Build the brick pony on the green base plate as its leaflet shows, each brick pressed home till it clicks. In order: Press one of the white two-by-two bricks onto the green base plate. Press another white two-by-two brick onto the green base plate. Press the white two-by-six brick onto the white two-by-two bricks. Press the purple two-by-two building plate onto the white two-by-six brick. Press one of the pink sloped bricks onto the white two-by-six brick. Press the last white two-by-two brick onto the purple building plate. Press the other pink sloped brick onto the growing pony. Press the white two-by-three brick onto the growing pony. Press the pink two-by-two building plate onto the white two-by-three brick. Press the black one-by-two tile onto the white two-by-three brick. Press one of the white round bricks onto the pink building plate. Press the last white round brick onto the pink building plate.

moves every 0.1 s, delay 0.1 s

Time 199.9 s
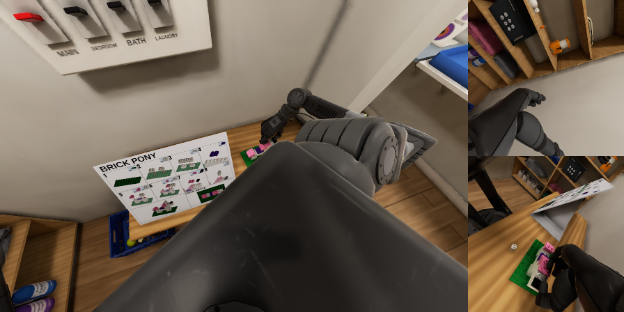C562 R543650350510599505409511459016t517525606i517569607m506543574r490540566l479539560e606583303 L342576271448486584581460543096t515512623i521394624m504394625r487393622l472396602e409610178 E456562

R500503500
R500505501
R500506501i499502502
R500506501
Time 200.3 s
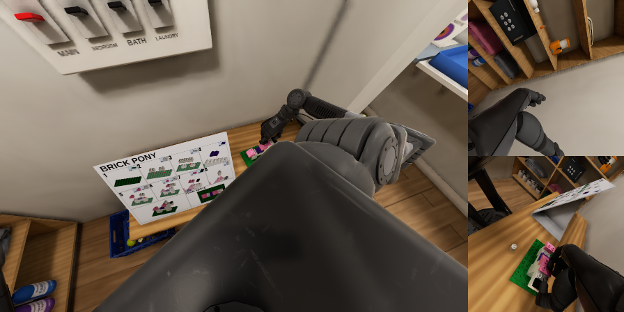C562 R543651350510599505409511459016t517525606i518567606m506543574r490540566l479539560e605584303 L342576271448486584581460543096t515512623i521394624m504394625r487393622l472396602e410610178 E456562

R501506501499500501500i499503503
R501508501498500502500i499504504
R501508501498500503500
R502509501498500504500i499505505
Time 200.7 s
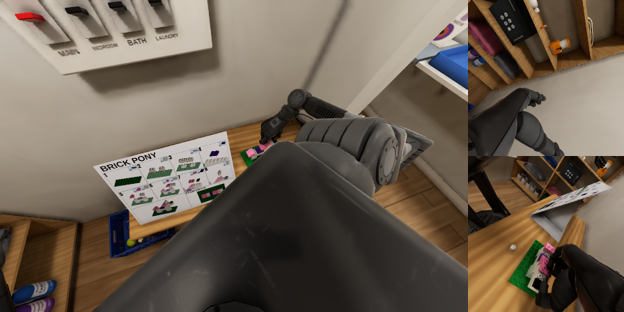C562 R543651351506600503409507459015t517525606i518566605m506543574r490540566l479539560e605585303 L342576271448486584581460543096t515512623i521394624m504394625r487393622l472396602e410611179 E456562

R502509501497500504500
R501509501497501504500i498506505
Ri498506505
Ri498507505
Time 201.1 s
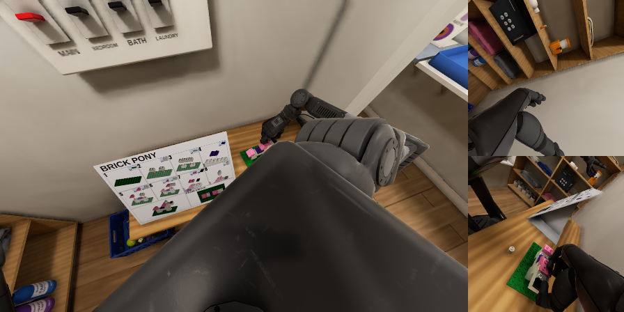C562 R543652351499600500409499459015t517525605i518567606m506543574r490540566l479539560e604587303 L342576271448486584581460543096t515512623i521394624m504394625r487393622l472396602e410611179 E456562

Rt501499502
Ri498507505
R501509501500500499500t501498502i498508505
R501509500500500500500
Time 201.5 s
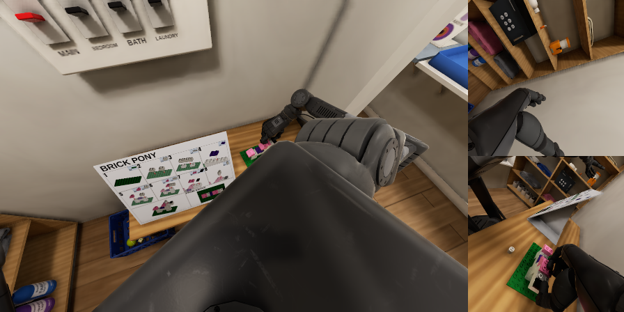C562 R543652351498600500409498459015t517526606i517567607m506543574r490540566l479539560e604587302 L342576271448486584581460543096t515512623i521394624m504394625r487393622l472396602e409611179 E456562

R501509500499501500500i498509505
R501510500498501501500
R501510500498500501500
Ri498509505
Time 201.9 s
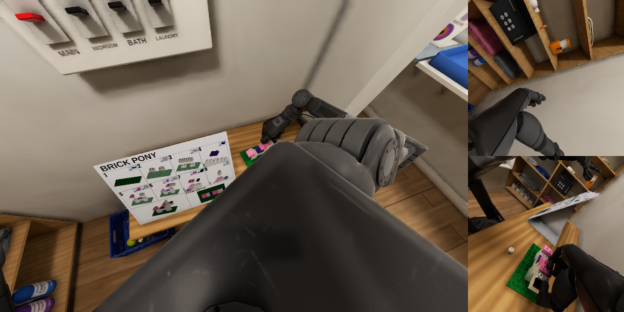C562 R543652351495600498409494459015t516526605i517568608m506543574r490540566l479539560e604588302 L342576271448486584581460543096t515512623i521394624m504394625r487393622l472396602e409611179 E456562

Rt502497503
R500510500500501499500t502496503i498509504
Ri498510504
R500509500
R501508500t502495503
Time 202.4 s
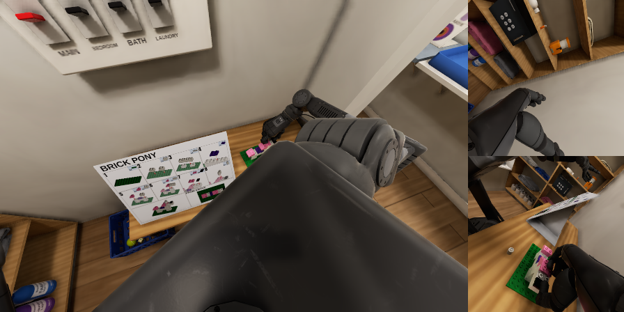C562 R543652351494600498409494459015t517526605i517568608m506543574r490540566l479539560e604588302 L342576271448486584581460543096t515512623i521394624m504394625r487393622l472396602e409611179 E456562

R501506500
R500504499t502494504e501497500
R499503499t502493504i498511504
R499501500t501493503i497512503
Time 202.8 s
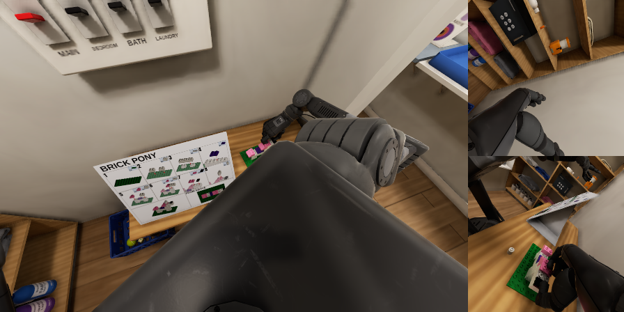C562 R543652350495600498409494459016t517525606i517569609m506543574r490540566l479539560e604587302 L342576271448486584581460543096t515512623i521394624m504394625r487393622l472396602e409611179 E456562

R498499500t501493502
R498496500
R498493500t500498500i499504500
R499487500t499503498i500497498
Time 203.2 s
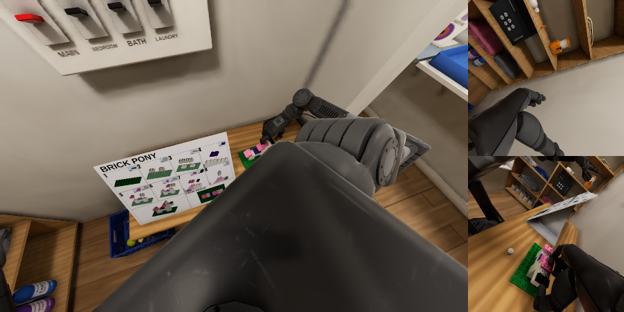C562 R543651350495600498409494459029t518519609i515580611m506543574r490540566l479539560e604587301 L342576271448487584581460543096t515512623i521394624m504394625r487393622l472396602e410611178 E456562

R499481500t498504498i501492497
R499478500t499504498i502491497
R499480500
R499487500t500501500
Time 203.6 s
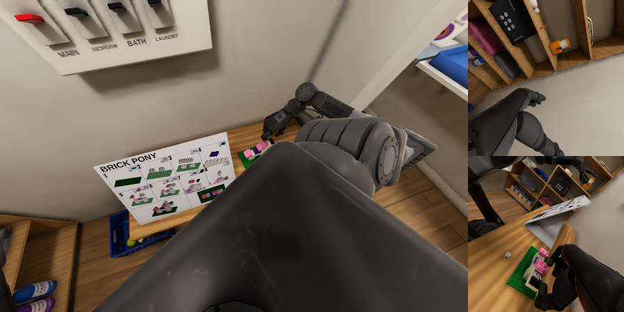C562 R543643350495600498409495459021t517522606i517572608m506543574r490540566l479539560e606585301 L342576271448486584581460543096t515512623i521394624m504394625r487393622l472396602e410611178 E456562

Ri500499500
hold
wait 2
Rt501498503i499504506
Rt501489513i498514515
